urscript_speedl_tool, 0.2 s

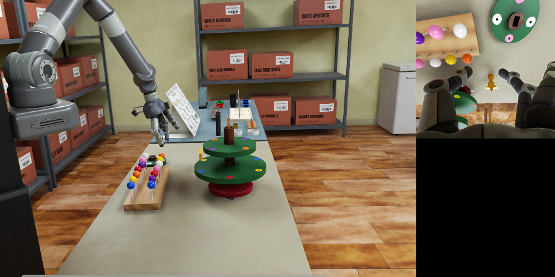R -210 435 1490, 21 98 -3, 17 0 98, 57, tips 0 -41 176, 30 125 157, 0 39 178, -30 125 157. Base. Camera 580, -1 28 96, 100 4 0

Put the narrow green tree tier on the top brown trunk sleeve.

speedl(in_tool([0.210, 0.151, 0.080, 0.00, 0.00, 0.00]), a=5)
rq_move(158)
set_thumb([0.000, 0.000, 0.000])
set_index([0.000, 0.000, 0.000])
set_middle([0.000, 0.000, 0.000])
set_ring([0.000, 0.000, 0.000])
set_base([0.000, 0.000, 0.00])
